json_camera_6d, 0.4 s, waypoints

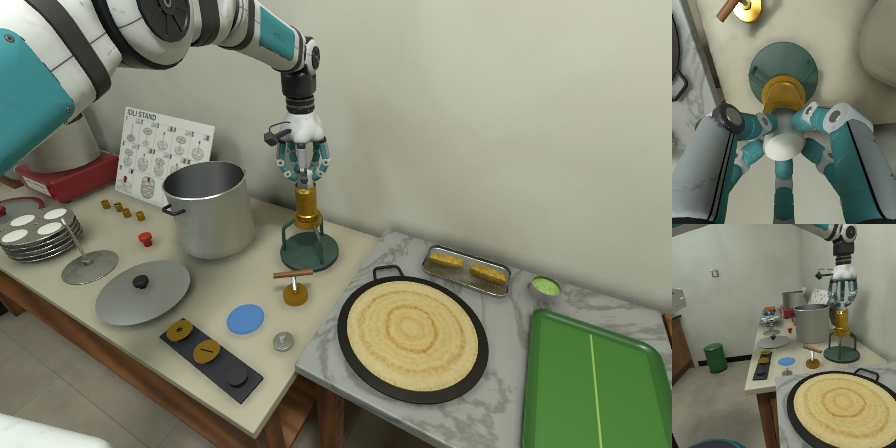R -75 -120 792, 0 81 59, -3 -59 81, 31, tips 0 -23 146, 24 -8 146, 14 19 146, -14 19 146, -25 -8 146. Base. Camera 1383, 0 -81 -59
{"arm": {"position": [-0.075, -0.120, 0.792], "rotation": [-1.000, 0.017, -0.024, -0.030, -0.591, 0.806], "gripper": 0.031, "thumb": [0.000, -0.023, 0.146], "index": [0.024, -0.008, 0.146], "middle": [0.014, 0.019, 0.146], "ring": [-0.014, 0.019, 0.146], "little": [-0.025, -0.008, 0.146]}, "base": [0.000, 0.000, 0.000]}

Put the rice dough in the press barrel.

{"arm": {"position": [-0.074, -0.108, 0.802], "rotation": [-1.000, 0.018, -0.024, -0.030, -0.593, 0.804], "gripper": 0.016, "thumb": [0.000, -0.020, 0.145], "index": [0.017, -0.005, 0.143], "middle": [0.011, 0.013, 0.143], "ring": [-0.011, 0.013, 0.144], "little": [-0.016, -0.005, 0.142]}, "base": [0.000, 0.000, 0.000]}
